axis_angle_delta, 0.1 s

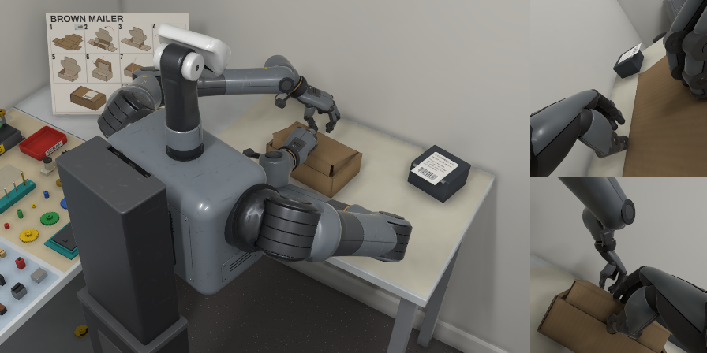R 546 127 902, 54 25 -80, 82 6 57, 30, tips 17 24 123, 26 69 124, 6 72 125, -13 41 61. L 691 170 874, 14 -6 -99, -63 77 -14, 21, tips 17 -28 124, 25 -65 125, 6 -65 125, -13 -40 67. Base. Camera -531 -719 2035, 55 50 -67, 69 -73 2

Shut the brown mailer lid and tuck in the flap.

right position: -0.7 0.0 -1.3; rotation: -0.10 1.00 0.00 9.2; gripper: 3.2; thumb: 0.0 -0.1 -0.1; index: 0.0 0.2 0.0; middle: 0.0 0.0 -0.1; ring: 0.0 0.0 -0.1
left position: 0.0 0.0 -0.1; rotation: -0.52 0.19 0.83 0.2; gripper: 2.2; thumb: 0.2 0.1 0.0; index: 0.0 0.0 0.0; middle: 0.0 0.0 0.0; ring: 0.0 0.0 0.0
base: 0.0 0.0 0.0
